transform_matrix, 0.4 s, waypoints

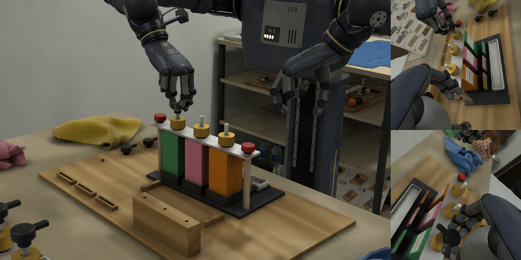R 544 -8 994, 2 1 -100, 19 98 1, 17, tips 18 29 124, 22 63 125, 3 59 124, -11 43 56, -22 42 51. L 499 259 1027, 0 0 -100, -34 94 0, 42, tips 15 -18 124, 24 -75 125, 6 -75 125, -10 -40 66, -21 -39 60. Base. Camera 1445 732 1371, -74 -57 -35, -61 79 0
right matrix: -0.981 0.191 0.017 0.544 0.191 0.981 0.005 -0.008 -0.016 0.008 -1.000 0.994; gripper: 0.017; thumb: 0.018 0.029 0.124; index: 0.022 0.063 0.125; middle: 0.003 0.059 0.124; ring: -0.011 0.043 0.056; little: -0.022 0.042 0.051
left matrix: -0.941 -0.338 -0.003 0.499 -0.338 0.941 0.000 0.259 0.003 0.001 -1.000 1.027; gripper: 0.042; thumb: 0.015 -0.018 0.124; index: 0.024 -0.075 0.125; middle: 0.006 -0.075 0.125; ring: -0.010 -0.040 0.066; little: -0.021 -0.039 0.060
base: 0.000 0.000 0.000

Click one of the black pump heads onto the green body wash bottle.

right matrix: -0.999 0.039 0.011 0.543 0.039 0.999 0.003 -0.007 -0.011 0.003 -1.000 0.991; gripper: 0.002; thumb: 0.022 0.067 0.106; index: 0.020 0.042 0.116; middle: 0.005 0.045 0.117
left matrix: -0.941 -0.338 -0.004 0.500 -0.338 0.941 0.000 0.260 0.004 0.001 -1.000 1.027; middle: 0.005 -0.076 0.125
